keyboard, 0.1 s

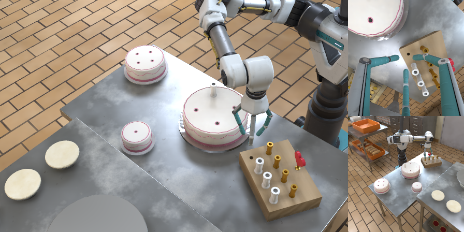R 189 1117 904, 0 100 1, 78 0 -63, 42, tips 0 -28 199, 24 14 199, -24 14 199. Base. Camera 1292, -4 74 67, 100 6 0

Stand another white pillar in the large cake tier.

> d6 f5 s14 q1
